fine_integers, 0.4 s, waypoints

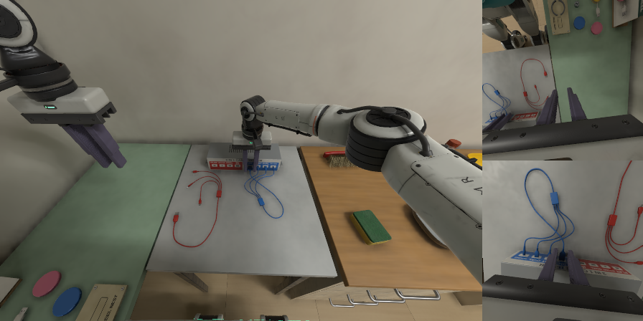R 582 -30 41, 0 0 -100, 1 100 0, 25. L 414 312 250, 0 0 -100, 0 100 0, 25. Base. Head 1 46. Camera 150 1 527, 70 1 -72, 1 -100 0
58200,-2974,4115,-188,-31401,43,2532,41415,31226,25008,-14,31404,-14,2455,0,0,0,127,7991

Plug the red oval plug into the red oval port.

57669,-3142,5344,-196,-31395,54,2532,41453,31228,24986,-14,31413,0,2455,12,0,1,129,7987
